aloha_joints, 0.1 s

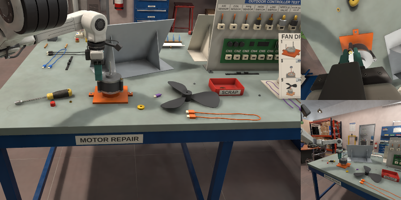R joints -56 63 88 98 -63 -95 -146, 776 13 988, 0 0 -100, 96 27 0, 19. Torso joints 565. Base. Camera -211 -298 1479, 86 8 -51, 11 -99 4
[-0.974, 1.094, 1.535, 1.717, -1.105, -1.665, -2.554, 0.20, 0.565, 0.000, 0.000, 0.000]

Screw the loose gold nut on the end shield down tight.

[-0.974, 1.091, 1.534, 1.718, -1.102, -1.667, -2.569, 0.20, 0.565, 0.000, 0.000, 0.000]
